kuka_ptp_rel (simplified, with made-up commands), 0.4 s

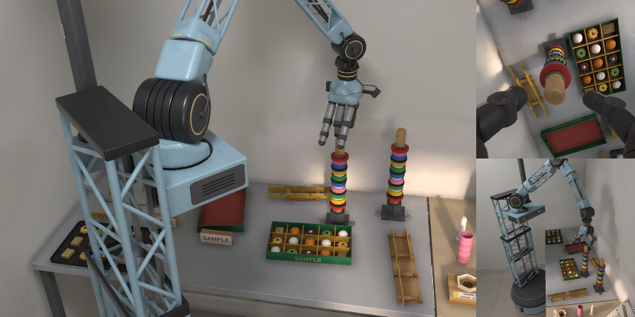R joints -35 49 -31 104 39 37 134, 706 141 1139, 1 0 -100, -89 -46 -1, 62, tips 0 -44 176, 30 122 159, 0 42 178, -30 119 162. Torso joints 819. Base. Camera -409 -1048 2009, 44 74 -51, 84 -54 -6

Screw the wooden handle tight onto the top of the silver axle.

PTP_REL {A1 3.67, A2 -1.40, A3 -0.40, A4 -2.67, A5 -3.25, A6 3.25, A7 -6.11}
GRIP(69.4)
SET_index({index_x 0.0, index_y 1.2, index_z -1.1})
SET_ring({ring_x 0.0, ring_y -2.1, ring_z 2.0})
